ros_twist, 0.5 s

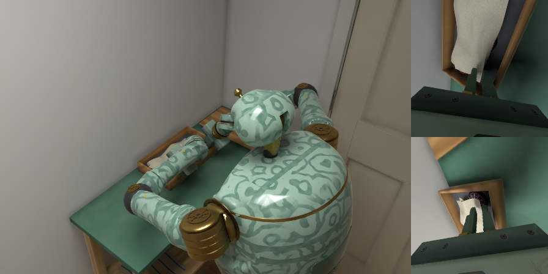R 571 -235 848, 57 7 -82, -82 -10 -57, 13. L 549 -40 847, 56 7 -83, -82 -10 -56, 13. Base. Camera -347 676 1944, 55 -55 -63, -70 -72 1

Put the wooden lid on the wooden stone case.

right_twist: {linear: {x: -0.043, y: -0.008, z: 0.063}, angular: {x: 0.00, y: 0.02, z: -0.03}}
right_gripper: {position: 0.016}
left_twist: {linear: {x: -0.031, y: -0.004, z: 0.047}, angular: {x: 0.00, y: 0.00, z: 0.00}}
left_gripper: {position: 0.013}
cmd_vel: {linear: {x: 0.000, y: 0.000}, angular: {z: 0.000}}
